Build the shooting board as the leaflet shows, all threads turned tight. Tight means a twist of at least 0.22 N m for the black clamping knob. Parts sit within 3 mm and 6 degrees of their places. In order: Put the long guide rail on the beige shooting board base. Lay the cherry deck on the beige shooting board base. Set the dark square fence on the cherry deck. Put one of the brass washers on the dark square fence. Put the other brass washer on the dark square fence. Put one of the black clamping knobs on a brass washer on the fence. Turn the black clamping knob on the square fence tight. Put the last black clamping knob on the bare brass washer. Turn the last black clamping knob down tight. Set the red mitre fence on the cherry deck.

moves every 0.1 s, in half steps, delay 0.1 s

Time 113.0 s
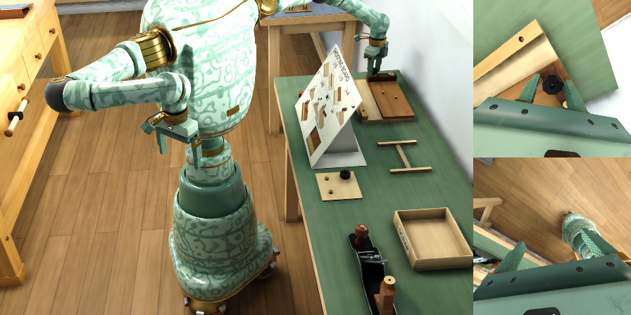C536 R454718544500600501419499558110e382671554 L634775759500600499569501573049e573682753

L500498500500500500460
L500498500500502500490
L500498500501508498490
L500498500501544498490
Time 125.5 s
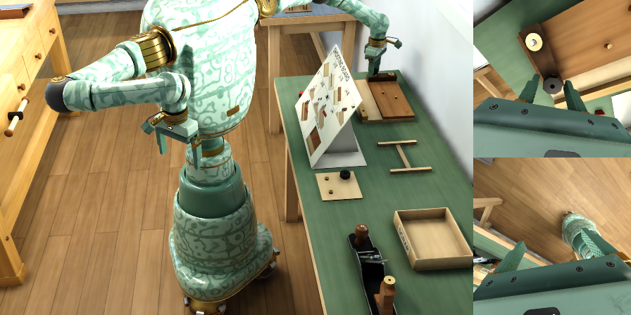C536 R454718544500600501419499558110e382671554 L634776759500600499458500409049e572683754

L498498499500398500500
L500498500500396500500
L500500500500396500500
L500500500500396500500
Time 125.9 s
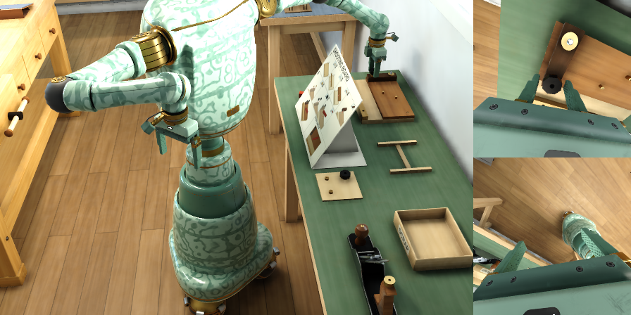C536 R454718544500600501419499558110e382671554 L634776759500600500525500403049e572683754

L499500502500398500500
L499498502498398499500
L500498500498398499500
L500500500500398500500
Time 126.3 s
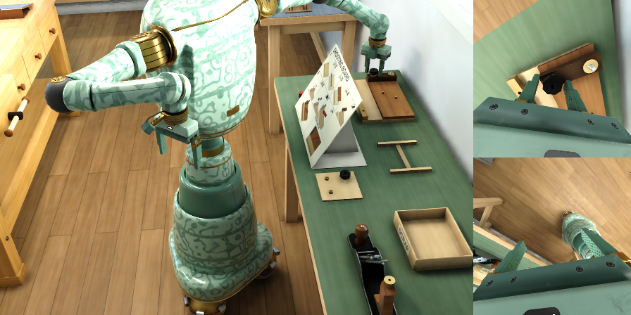C536 R454718544500600501419499558110e382671554 L634776759500600499591499458049e572683754

L500500500500420500500
L500500500500462500500
L500498500500490500500
hold
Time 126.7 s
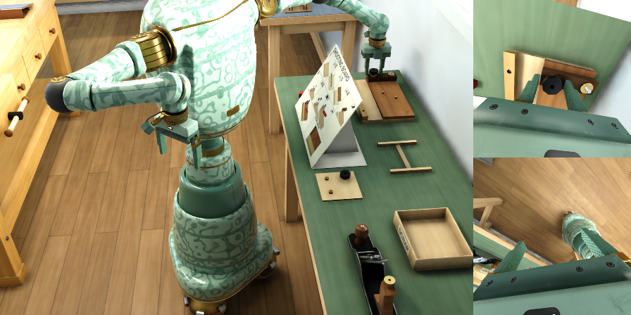C536 R454718544500600501419499558110e382671554 L634776759500600499600500503049e572683754

L500500500500502500460
L498500499500502500460
L498500499500500500463
hold
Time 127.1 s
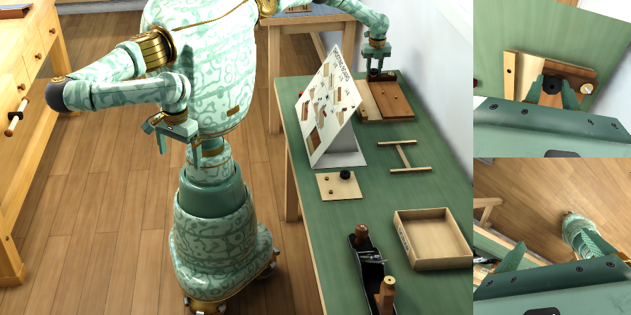C536 R454718544500600501419499558110e382671554 L634776759500600499600500503035e572683754

L500498500500524500500
L500498500500568500500
L498498499500600500500e504494498
L498498499500608500500
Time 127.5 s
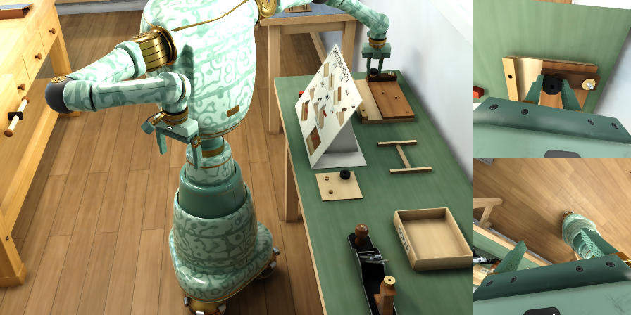C536 R454718545500600501419499558110e382671554 L634776759500600499595500470035e573682753

L500498500500608500500
L500498500500608500500
L498498499500608500500
L498498499500608500500
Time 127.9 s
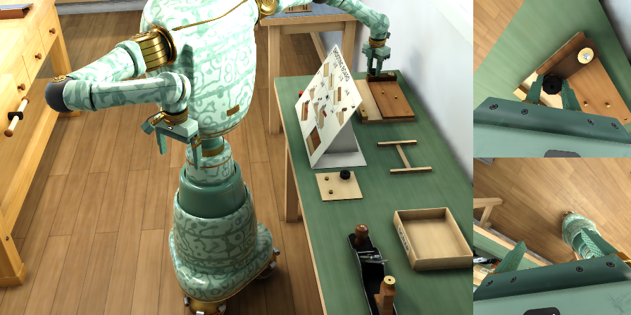C536 R454718544500600501419499558110e382671554 L634776759500600499542499409035e573682753

L498498499500608500500
L499498502500608500500
L499498502500608500500
L499498502500608500500
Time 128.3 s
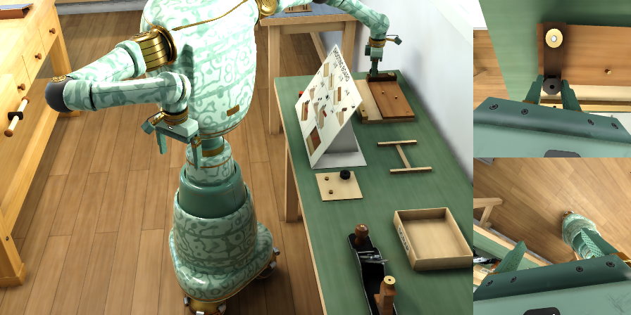C536 R454718544500600501419499558110e382671554 L634776759500600499462499407035e573683753

L500498500500610500500
L500498500500608500500
L499498502500608500500
L499498502500608500500
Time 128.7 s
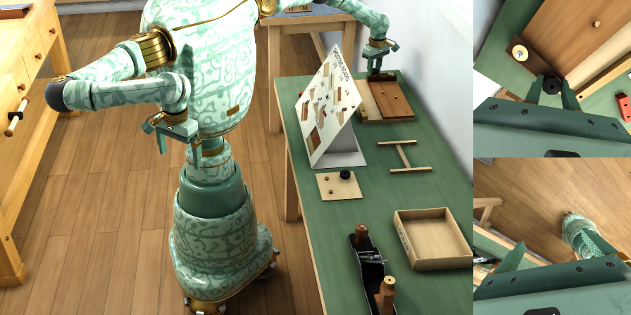C536 R454718544500600501419499558110e382671554 L634776759500600499410500456035e573683753

L499498502500608500500
L499498502500608500500
L500498500500596500500
L500498500500568500500
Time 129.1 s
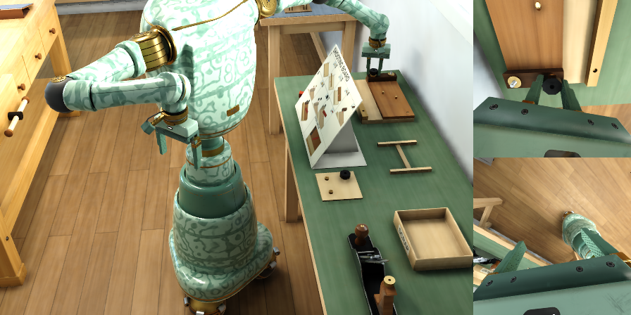C536 R454718544500600501419499558110e382671554 L634776759500600499410500544035e572683753

L500498500500550500500
L499498502500546500500
L499498502500544500500
L500498500500544500500
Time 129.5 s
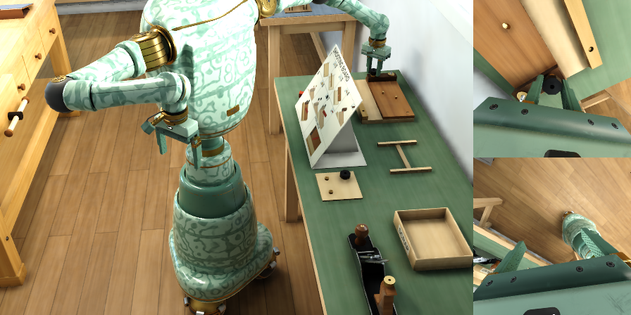C536 R454718544500600501419499558110e382671554 L634776759500600499434501576035e572683753

L500498500500534500500
L500498500500516500500
hold
hold
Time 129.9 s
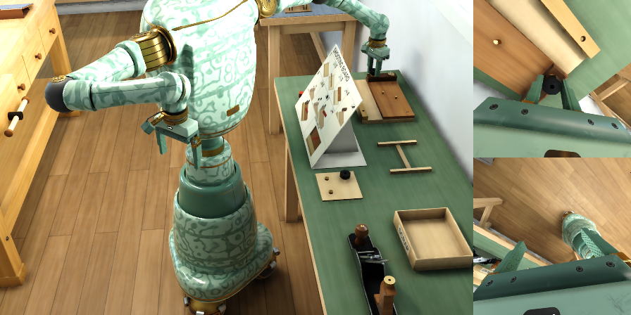C536 R454718544500600501419499558110e382671554 L634776759500600499450501587035e572683753

L500498500500520500500
L500498500500534500500
L500498500500524500500
L500498500500510500500
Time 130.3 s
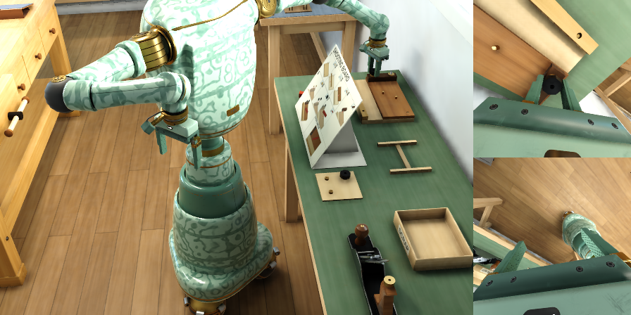C536 R454718545500600501419499558110e382671554 L634776759500600499461501592035e572683753

hold
hold
L500498500500502500514
hold
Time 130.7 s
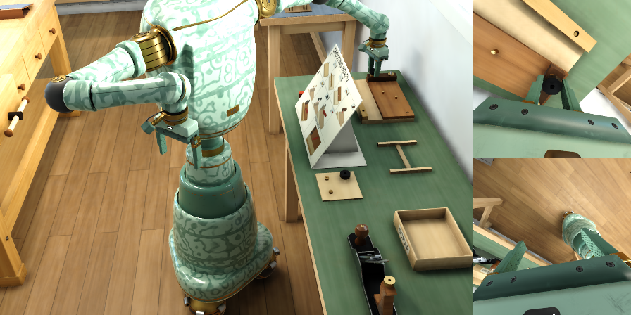C536 R454718544500600501419499558110e382671554 L634776759500600499464501593035e572683753

hold
hold
L499494502
L499486502
L499474494500498500500
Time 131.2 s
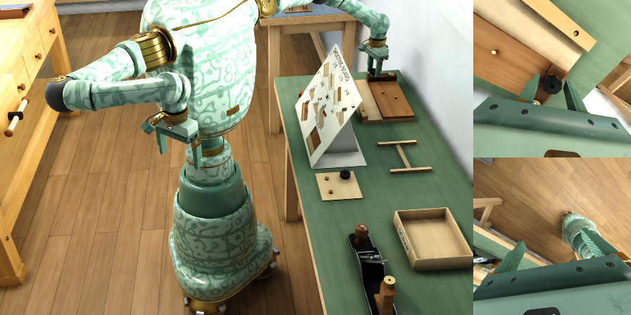C536 R454718544500600501419499558110e382671554 L634775759500600499465501594049e572682754

L501464484500492500500
L505456463500482500500
L507458438500470500500
L507458416500460500500
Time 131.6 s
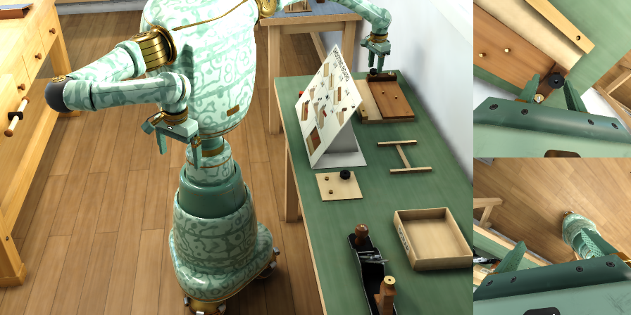C536 R454718545500600501419499558110e382671554 L635767753500600500456500590049e571676756

L508460405500454500500
L506460399498450499500
L503462397498448499500
L499462396499448502507
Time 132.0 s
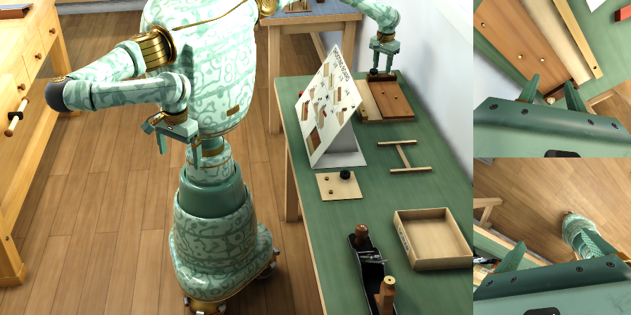C536 R454718544500600501419499558110e382671554 L636758732501600499428501569049e572676754

L494462396499448502500
L493462397500450500500
L489462397500450500500
L483462398499448502500
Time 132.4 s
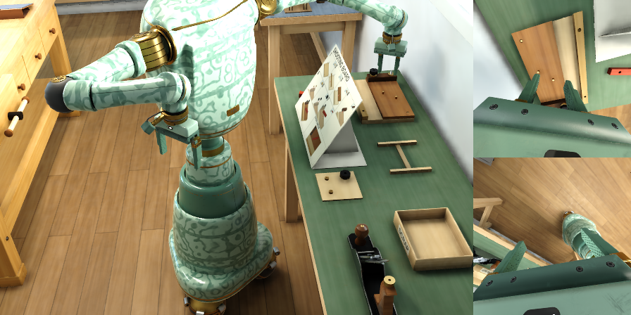C536 R454718544500600501419499558110e382671554 L635749709501600500407501537049e576682749

L480462399497448501500
L478462399498448499500
L472462400500448500500
L468462403499450502500
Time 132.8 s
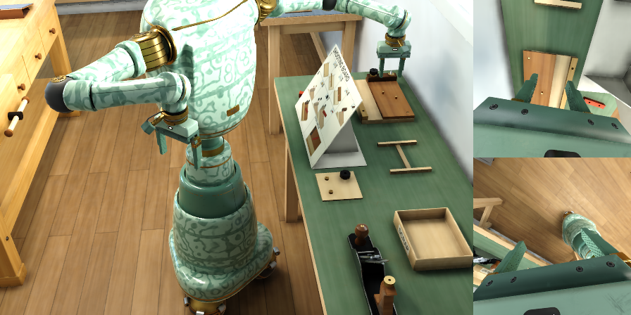C536 R454718544500600501419499558110e382671554 L630741687501600499400501499056e581687739

L464460402499450502500
L460460404499448502500
L456462407499448502500
L452462409500450500500
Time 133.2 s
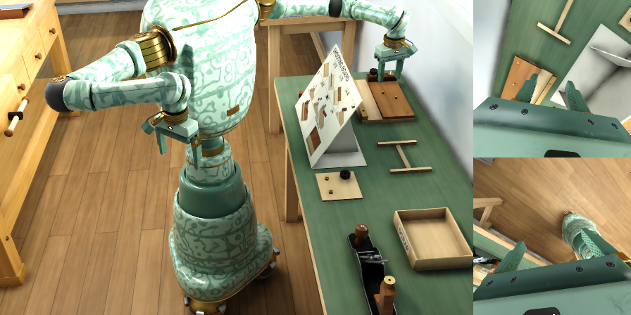C536 R454718544500600501419499558110e382671554 L623733668501600499406500466056e585688730

L448460411500450500500
L444460413499448502500
L441462416499448502500
L437466418499450502500
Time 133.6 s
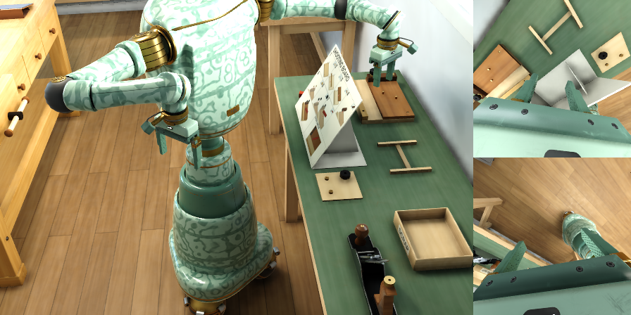C536 R454718544500600501419499558110e382671554 L610723645500600500429500429056e590682712

L433472420499450502500
L427482421498448499500
L423492423498446499500
L421502427499446502500
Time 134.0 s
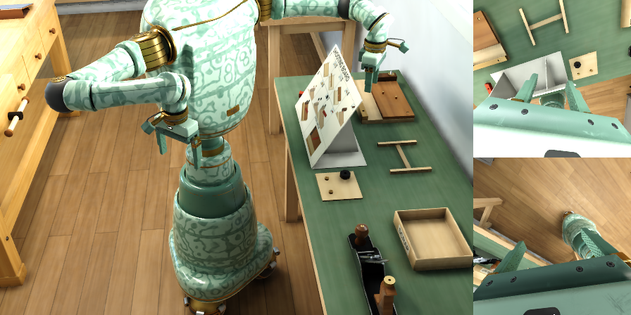C536 R454718544500600501419499558110e382671554 L597719630501600500456500410056e591678701

L422512430499448502500
L426528437499452502500
L430550447499458502500
L434566452497464501500e485534450
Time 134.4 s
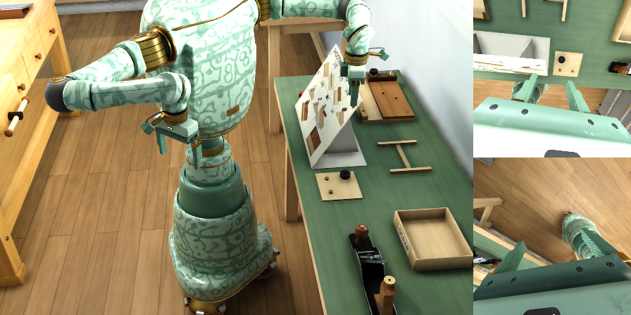C536 R454718544500600501419499558110e382671554 L580722615501600500494500400056e589674686

L438576457497472501500e481548452
L438580459500482500500e477552451
L440576463500490500500
L450564470
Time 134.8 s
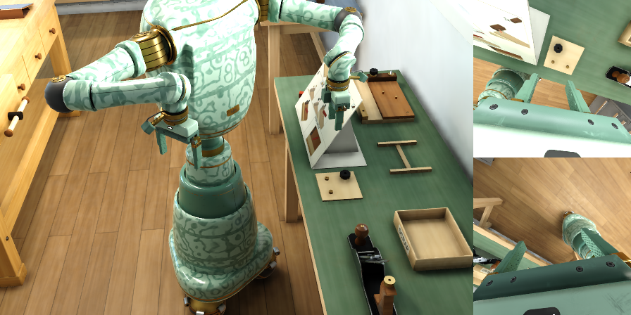C536 R454718544500600501419499558110e382671554 L566737605501600500516500401056e585683675

L467546481
L481526490
L492510497
hold
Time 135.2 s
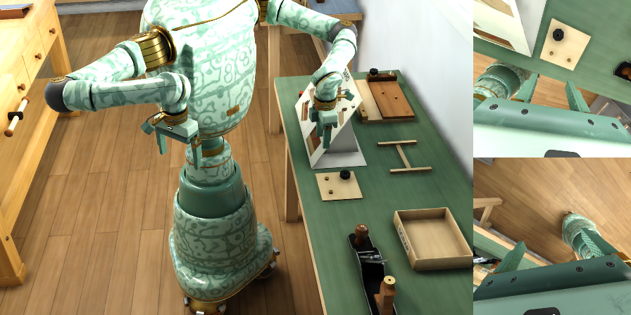C536 R454718544500600501419499558110e382671554 L557748599500600500518500402056e581690668

hold
hold
B500499502
B501494508
B503487516
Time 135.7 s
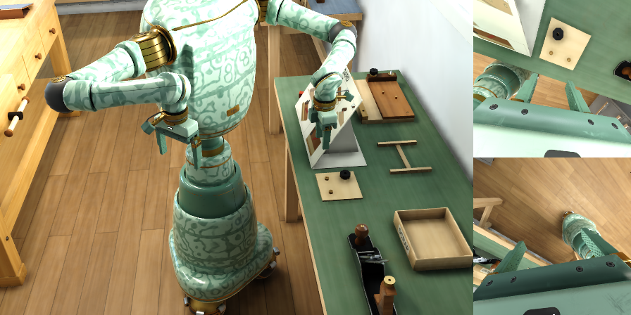C536 R454718544500600501418499558110e383671552 L558748600500600500518500402056e580690669

B505481524
B507475533
B508469541
B510463548
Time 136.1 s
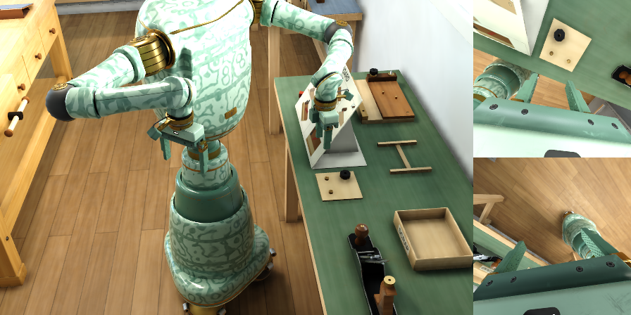C536 R460718536500600501414499551110e389671536 L558748600500600500526499404056e574690671

B512458554
B513454559
B514450565
B515447569
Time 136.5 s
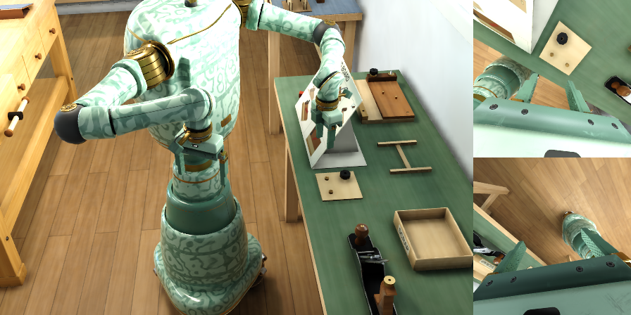C536 R474718520500600501406499535110e405671506 L560748600500600500542499409056e563690672

B517445573
B518442576
B518441577
B518440578
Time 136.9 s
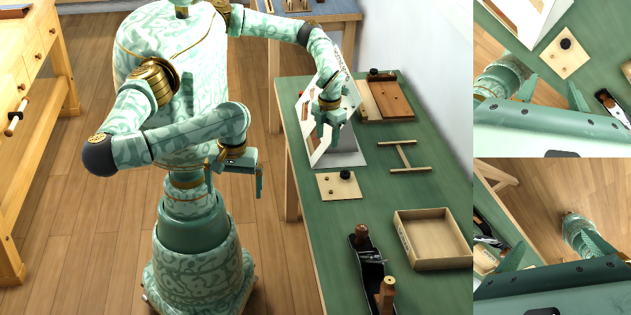C536 R497718503499600500401499513110e433671474 L562748600501600500562499421056e548690672

B518441578
B518441578
B517443575
B516444573
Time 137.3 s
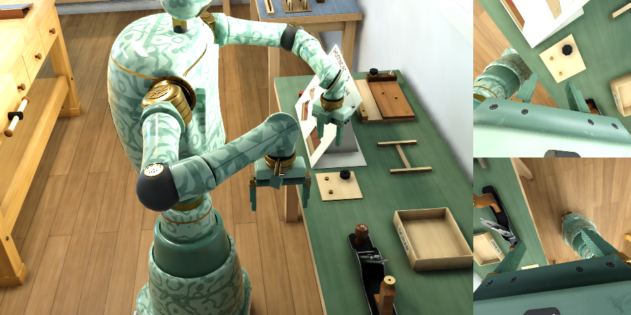C536 R520718492499600500400499492110e459671454 L564748601501600500577499436056e537690669

B515447569
B514452563
B513455558
B511459553
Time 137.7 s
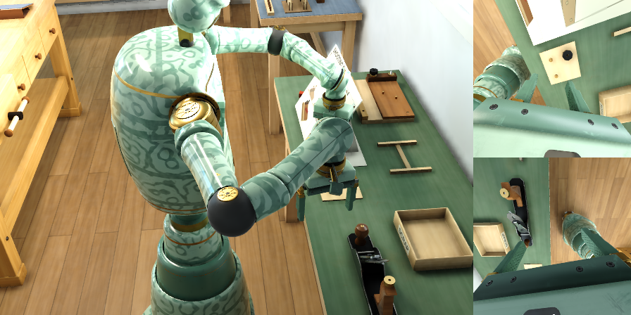C536 R548718486499600500405499469110e502671433 L565748602501600500590500456056e523690661

B509465546
L498498500 B508471538
B506476531
B504482523
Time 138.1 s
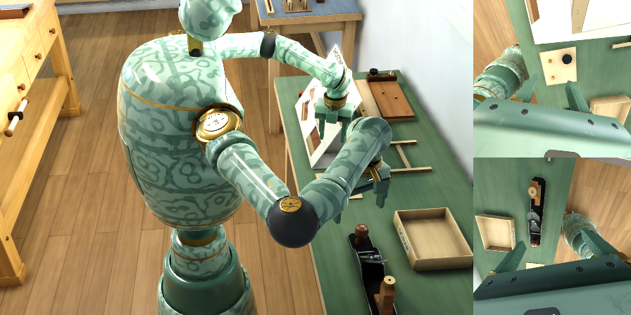C536 R565718486499600500410499457110e524671428 L566748603501600500595500468056e516690657

B503489514
B502495506
hold
hold
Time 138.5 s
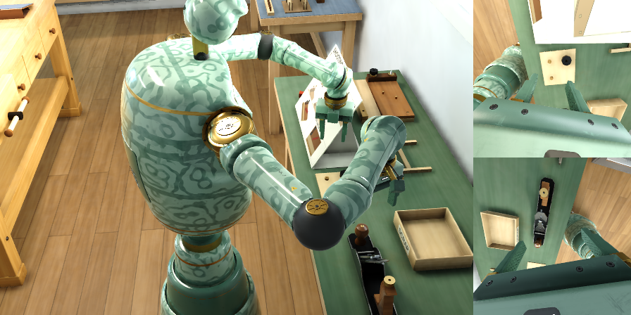C536 R570718486499600500412499453110e529671427 L567748604500600500596500472056e515690655

hold
hold
hold
hold
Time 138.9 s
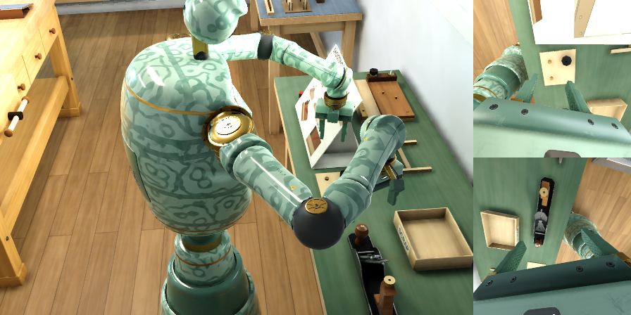C536 R569718487499600500412499453110e529671427 L567748604500600500596500472056e515690655

L506508499
L517518496500502500500
L531532492
L544544489500502500500
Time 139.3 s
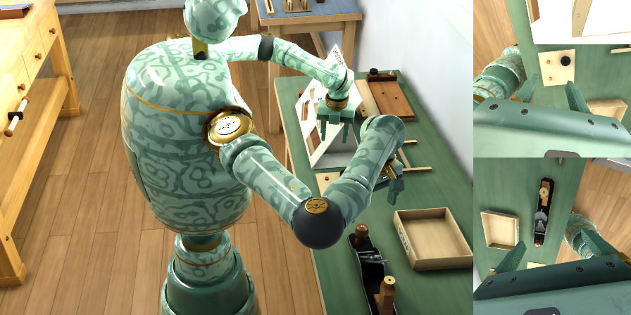C536 R569718487499600500412499453110e529671427 L568750603500600500596500471056e516691654

L544558489500504498500
L537568490
L525572495500502498500
L512566497
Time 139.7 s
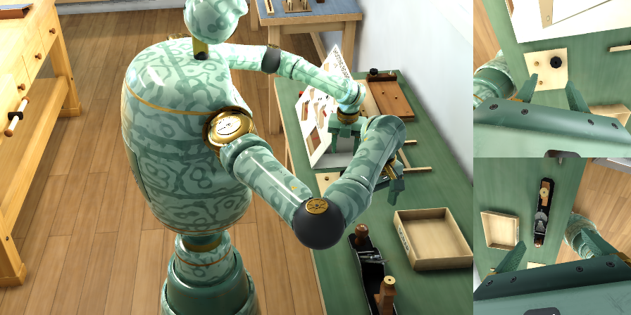C536 R569718487499600500412499453110e529671427 L577763601500600500595500469056e519698644

L504550498
L500534500
L500516500
L500504500
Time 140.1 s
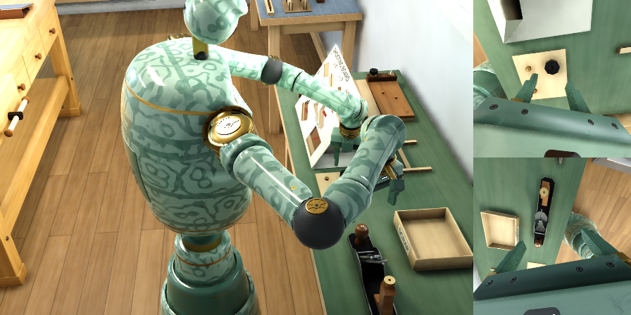C536 R569718487499600500412499453110e529671427 L579774601501600500595499469056e519704639

hold
hold
L499508506500502500500
L499518512500504500500
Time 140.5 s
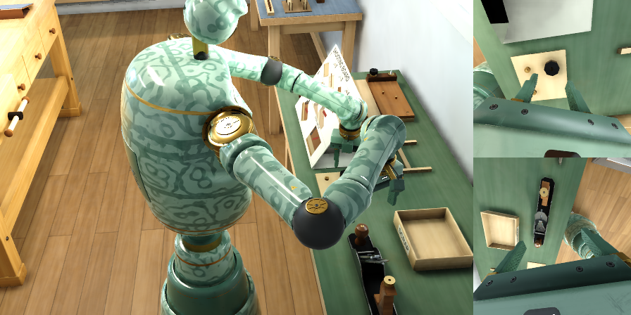C536 R569718487499600500412499453110e529671427 L579775601501600500595499468056e519705639

L498530514500504500500
L500536514500504500500
L499538510
L500534504
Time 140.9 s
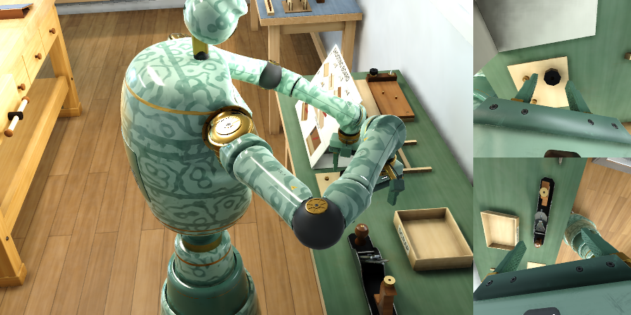C536 R569718487499600500412499453110e529671427 L579782604500600500594500466056e518707638

L500524500
L500516500
hold
L498502500
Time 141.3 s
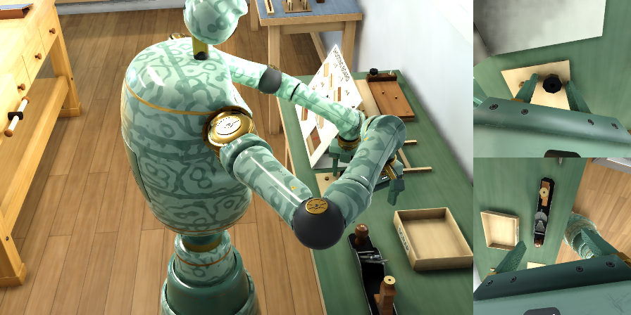C536 R569718487499600500412499453110e529671427 L580787604501600500594499466056e518710636

L498500500500500500460
L500500500500500500460
L500498500500500500462
hold
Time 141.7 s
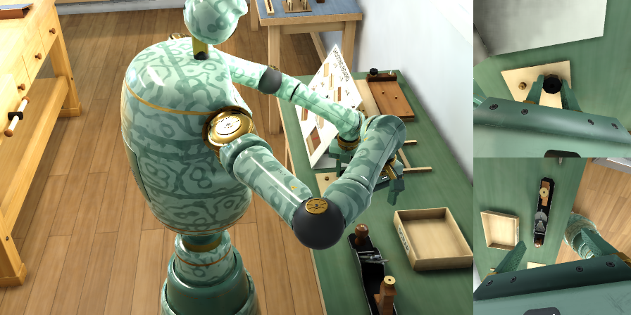C536 R569718487499600500412499453110e529671427 L579787604501600500594500466033e517710636

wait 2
L500494500
L498488500
L496480496
L491472491
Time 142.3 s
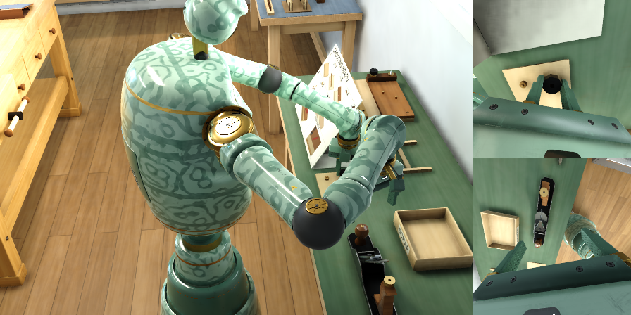C536 R569718487499600500412499453110e529671427 L579785604501600500594499466033e517710636

L480462486
L466454482
L453444490
L439436505
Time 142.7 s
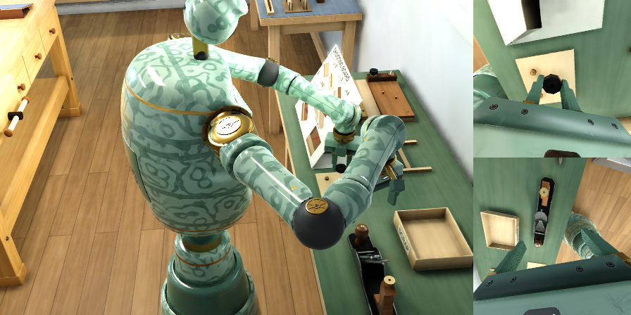C536 R569718487499600500412499453110e529671427 L574777600501600500594499465033e517707642

L433430522498498502500
L435428539
L437434553500498502500
L438444563
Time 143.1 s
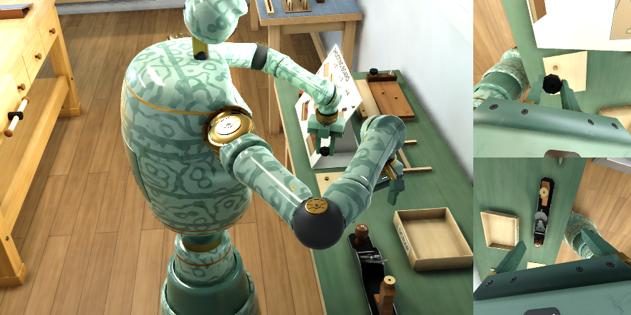C536 R569718487499600500412499453110e529671427 L558760608502600500594498467033e508697661

L437460571
L434472579
L436480585500498502500
L437484589
